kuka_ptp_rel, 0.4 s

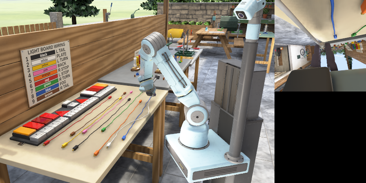R joints 21 30 -50 131 -71 23 -57, 152 -423 893, -46 -54 -71, 76 -65 0, 12. Torso joints 427. Base. Camera 631 1047 1460, -23 -91 -33, -97 24 0

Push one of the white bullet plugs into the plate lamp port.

PTP_REL {A1 5.10, A2 -4.55, A3 8.75, A4 -5.14, A5 11.74, A6 11.04, A7 -14.59}
GRIP(0.0)
